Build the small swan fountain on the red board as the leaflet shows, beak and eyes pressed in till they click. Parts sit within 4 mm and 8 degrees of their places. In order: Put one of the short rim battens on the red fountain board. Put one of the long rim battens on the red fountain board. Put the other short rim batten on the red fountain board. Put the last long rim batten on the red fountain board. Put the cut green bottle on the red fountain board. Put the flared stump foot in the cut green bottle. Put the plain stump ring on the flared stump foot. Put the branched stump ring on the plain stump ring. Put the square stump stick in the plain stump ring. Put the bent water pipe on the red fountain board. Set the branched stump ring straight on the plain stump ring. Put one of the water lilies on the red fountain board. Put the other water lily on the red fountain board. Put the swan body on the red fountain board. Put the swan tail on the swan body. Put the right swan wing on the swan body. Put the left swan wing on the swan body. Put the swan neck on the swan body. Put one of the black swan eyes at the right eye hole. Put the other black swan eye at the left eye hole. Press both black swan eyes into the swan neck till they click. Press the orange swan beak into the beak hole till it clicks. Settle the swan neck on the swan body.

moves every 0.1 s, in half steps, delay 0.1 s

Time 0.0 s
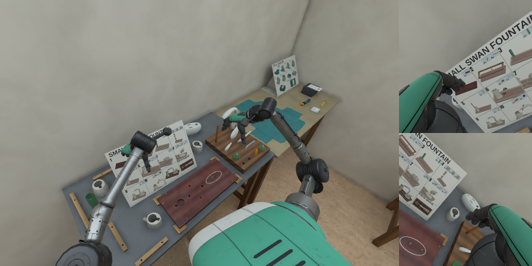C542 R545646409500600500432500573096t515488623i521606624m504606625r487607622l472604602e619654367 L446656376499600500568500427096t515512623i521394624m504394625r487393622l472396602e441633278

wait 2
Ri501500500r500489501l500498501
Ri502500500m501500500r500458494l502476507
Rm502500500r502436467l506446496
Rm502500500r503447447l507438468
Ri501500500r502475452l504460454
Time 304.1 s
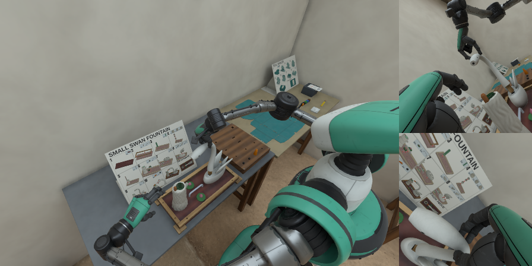C542 R514656402531595507435516574019t516529624i524563626m506562625r490542556l479540552e592612418 L465683345540564566467577445083t515502625i524404626m507404625r490459566l478461559e508651271

hold
R504498502
R506498506e506490506
Re504494504
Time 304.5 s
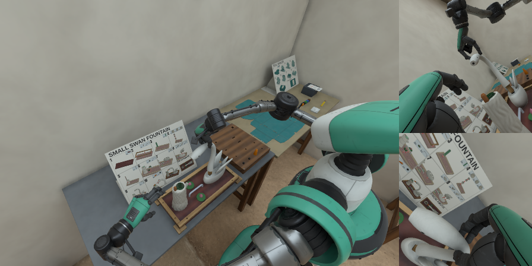C542 R514656402531595507435515574019t516529624i524563626m506562625r490542556l479540552e592612419 L465683345540564566467577445083t515502625i524404626m507404625r490459566l478461559e508651271

hold
hold
hold
R500498498
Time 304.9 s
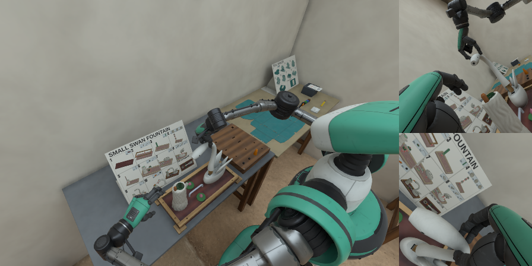C542 R515656403531595507435515574019t516529624i524563626m506562625r490542556l479540552e593611419 L465682345540564566467577445083t515502625i524404626m507404625r490459566l478461559e508651271

R498498498
R498498496
R498500496
R498500496
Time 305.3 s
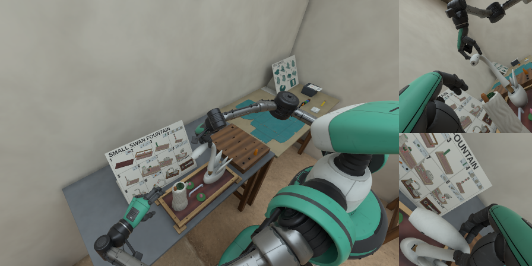C542 R514656402531595507435515574019t516529624i524563626m506562625r490542556l479540552e593611419 L465683345540564566467577445083t515502625i524404626m507404625r490459566l478461559e508651271

R498498496
hold
R498498498
hold
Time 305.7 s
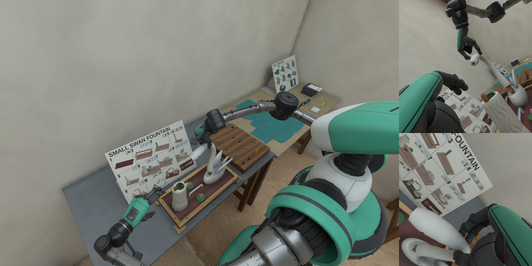C542 R514656402531595507435516574019t516529624i524563626m506562625r490542556l479540552e592612418 L465683345540564566467577445083t515502625i524404626m507404625r490459566l478461559e508651271

hold
hold
hold
hold
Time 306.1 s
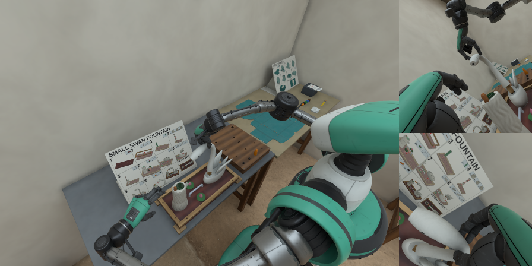C542 R513656402531595507435515574019t516529624i524563626m506562625r490542556l479540552e592612418 L465683345540564566467577445083t515502625i524404626m507404625r490459566l478461559e508651271

hold
hold
hold
hold
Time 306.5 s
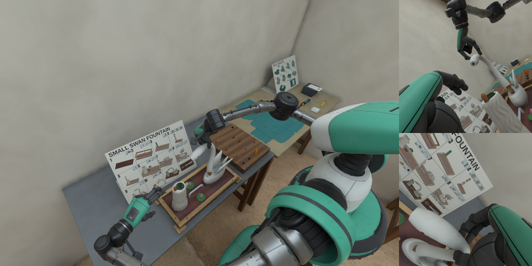C542 R513656402531595507435515574019t516529624i524563626m506562625r490542556l479540552e592612418 L465683345540564566467577445083t515502625i524404626m507404625r490459566l478461559e508651271

hold
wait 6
R502498500
hold
R502500502
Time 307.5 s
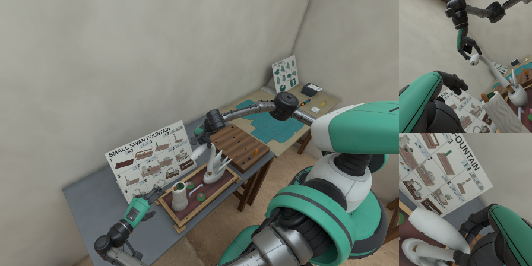C542 R514656402531595507435515574019t516529624i524563626m506562625r490542556l479540552e592612418 L465683345540564566467577445083t515502625i524404626m507404625r490459566l478461559e508651271

hold
hold
R502498500
hold
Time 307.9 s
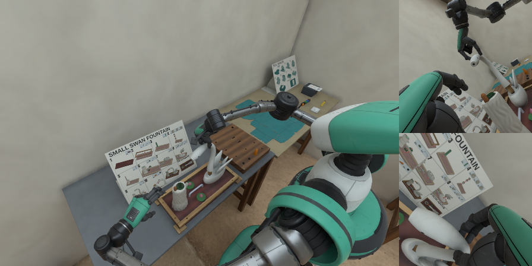C542 R514656402531595507435515574019t516529624i524563626m506562625r490542556l479540552e592612418 L465683345540564566467577445083t515502625i524404626m507404625r490459566l478461559e508651271

hold
hold
R502498500
hold
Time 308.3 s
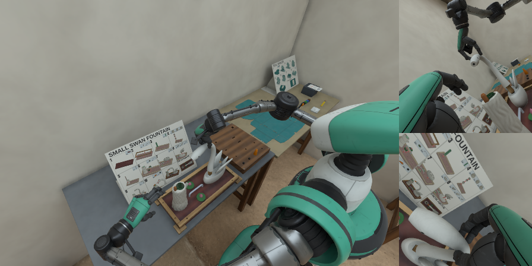C542 R514656402531595507435515574019t516529624i524563626m506562625r490542556l479540552e592612418 L465683345540564566467577445083t515502625i524404626m507404625r490459566l478461559e508651271

R502500502
hold
hold
R502498500
R502500502
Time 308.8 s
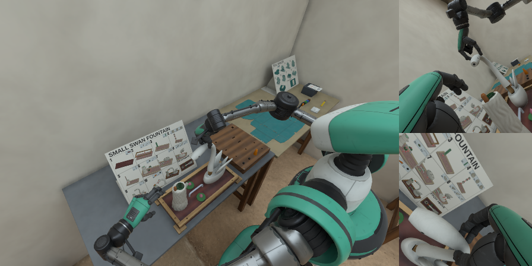C542 R514657402531595507435515574019t516529624i524563626m506562625r490542556l479540552e593612419 L465683345540564566467577445083t515502625i524404626m507404625r490459566l478461559e508651271

R502500502
R502498502
R502498504
R500498504
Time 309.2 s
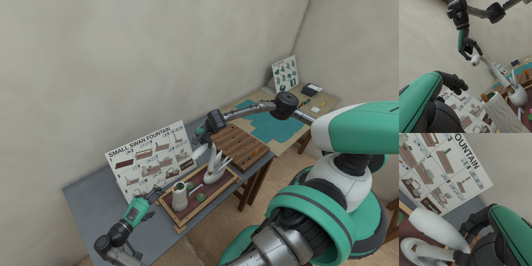C542 R515657403531595507435515574019t516529624i524563626m506562625r490542556l479540552e593612419 L465683345540564566467577445083t515502625i524404626m507404625r490459566l478461559e508651271

R500498504
R500500502
R500502502
R500502500
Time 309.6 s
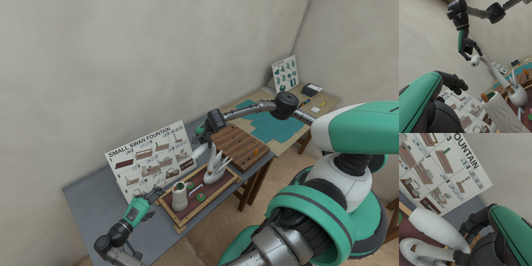C542 R514657404531595507435516574019t516529624i524563626m506562625r490542556l479540552e593612419 L465683345540564566467577445083t515502625i524404626m507404625r490459566l478461559e508651271

R500502498
R502502498
R502500498
hold
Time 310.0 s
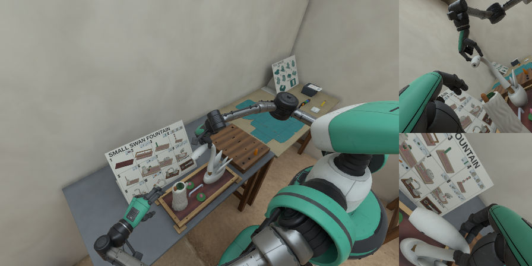C542 R514658403531595507435515574019t516529624i524563626m506562625r490542556l479540552e593613419 L465683345540564566467577445083t515502625i524404626m507404625r490459566l478461559e508651271

hold
R502498494502500502500
R502500486504500504500
R501502480506500504500
R503502478506502506500
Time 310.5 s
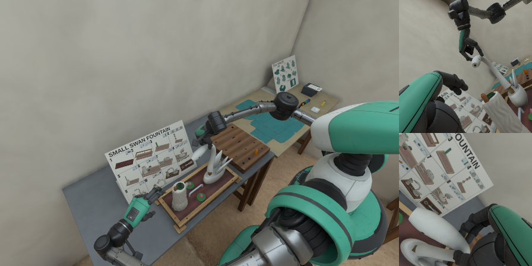C542 R514658402529595509435513574019t516529624i524563626m506562625r490542556l479540552e593613419 L465683345540564566467577445083t515502625i524404626m507404625r490459566l478461559e508651271

R503504478506502506500
R501506480506500506500
R502510482504500504500
R502512486502500502500
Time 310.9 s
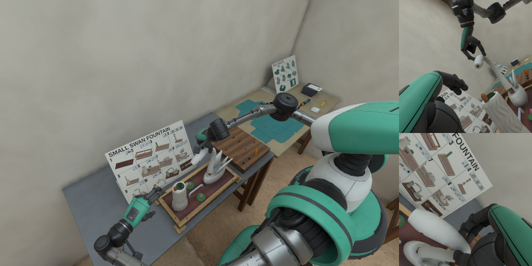C542 R515659398525596513435507575019t516529624i524563626m506562624r490542556l479540552e592613418 L465683345540564566467577445083t515502625i524404626m507404625r490459566l478461559e508651271

R502514492502500502500
R502516496e498500498
R502516498
R500514498
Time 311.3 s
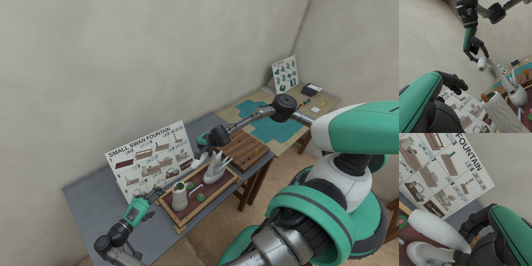C542 R515663396524596515435505576019t516529624i524563626m506561624r490542556l479540552e591614417 L465683345540564566467577445083t515502625i524404626m507404625r490459566l478461559e508651271

R500512500
R500508500
hold
hold
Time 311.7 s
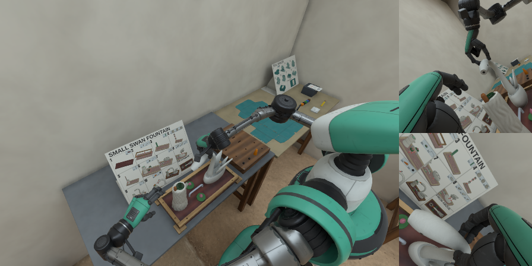C542 R515666396524596515435505575019t516529624i524563626m506561624r490542556l479540552e591615417 L465683345540564566467577445083t515502625i524404626m507404625r490459566l478461559e508651271

R502500500t501509498i499494499l500499501
Rt500503500i500498500m500499500
Rt500499500i500501500m500501500l500501500
Rt500499500m500502500l500501500
Rt500498500i500502500m500502500
Rt500498500i500502500m500503500
Rt500495499i500507499m500506500r500499501l501500501
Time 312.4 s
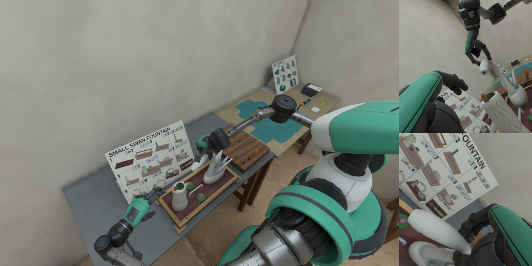C542 R515666395524596515435505575022t516527624i524565626m506563624r490543556l478540552e591615417 L465683345540564566467577445083t515502625i524404626m507404625r490459566l478461559e508651271

Rt499494500i500509500m500508501r500497503l500500502
Ri500507499m500507501r500498506l501498503
Rr500499504l500499505
Rm501502500r500500503
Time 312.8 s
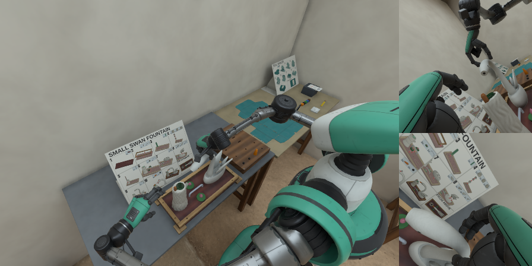C542 R515666395524596515435505575036t516521624i524573626m506571625r490540559l478540554e591615418 L465682345540564566467577445083t515502625i524404626m507404625r490459566l478461559e508651271

Rr500500502
Rr500500502l501500502
Rt500501500i500499500r500500502
R500498500r500500502
Rr500500502
R498494498r500500502
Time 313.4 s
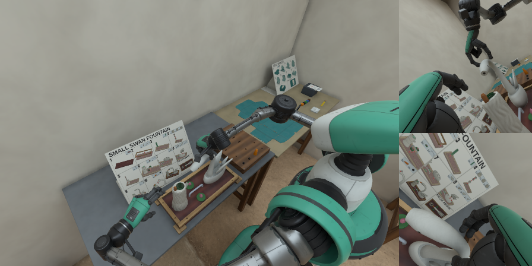C542 R515666396524596515435505575037t515520624i524573625m507573625r490540564l479539559e591615418 L465682345540564566467577445083t515502625i524404626m507404625r490459566l478461559e508651271

R494470494
R488442490
R484430488
R484434490e491462472
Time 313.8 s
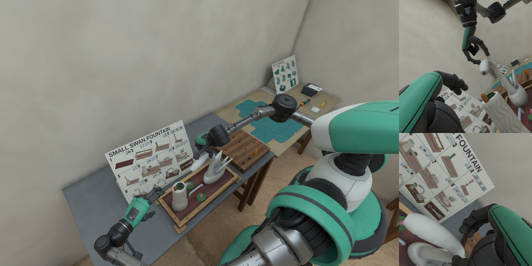C542 R513660394524596515435505575037t515521624i524573625m507573625r490540566l479539559e590613416 L465682345540564566467577445083t515502625i524404626m507404625r490459566l478461559e508651271

R490460494e495466480
R496486498
R500498500
hold
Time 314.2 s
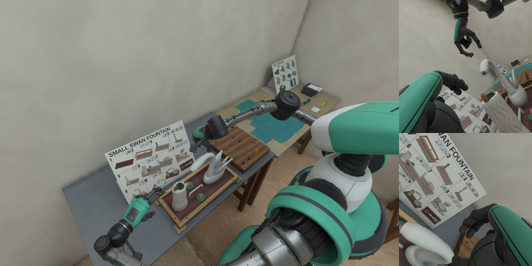C542 R511651393524596515435505575037t515521624i524573625m507573625r490540566l479539559e589607412 L465682344540564566467577445083t515502625i524404626m507404625r490459566l478461559e508651271

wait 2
Rt500499500i500502501
Rt499492501i498510502m499492497
Rt500481501i496521501m498475477
Rt500472499i494526499m499473462
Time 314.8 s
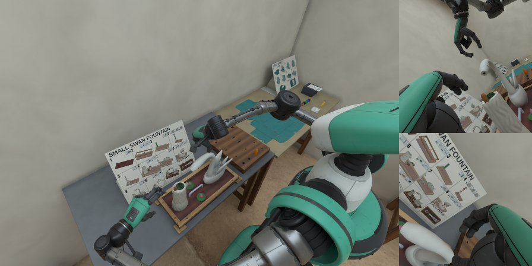C542 R511651393524596515435505575039t515519625i524576626m506571625r490540566l479539559e589607412 L465682345540564566467577445083t515502625i524404626m507404625r490459566l478461559e508651271

Rt500474498i494523497m502481457
Ri495513497m502493474
Rm500499487
Rm500500495
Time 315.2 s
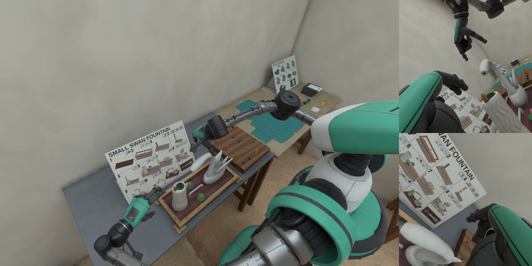C542 R511651393524596515435505575069t515490623i517604624m506544580r490540566l479539559e589607412 L465682345540564566467577445083t515502625i524404626m507404625r490459566l478461559e508651271

Rm500500496
R512510508500494502500t500510501i499495501m500500498
R533528519496484502500t500516501i499490501
R553546533494476502500t500515498i499489501
